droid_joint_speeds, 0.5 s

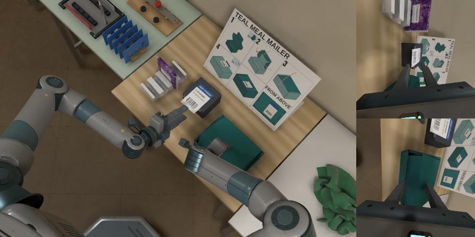R joints 98 14 -125 109 -127 63 23, 633 -36 126, 49 -1 -87, 87 -2 49, 66. L joints 50 41 -90 118 -18 -77 15, 656 176 108, 92 -1 -39, 39 20 90, 38. Torso joints 847. Base. Camera 291 -187 1333, 25 27 -93, 71 -70 -1

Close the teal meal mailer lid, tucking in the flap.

[-0.05, 0.00, 0.07, -0.38, 0.83, -0.16, -0.75, 0.48, 0.08, 0.03, -0.09, -0.05, 0.03, 0.06, -0.23, 0.70, 0.000, 0.000, 0.000, 0.000]
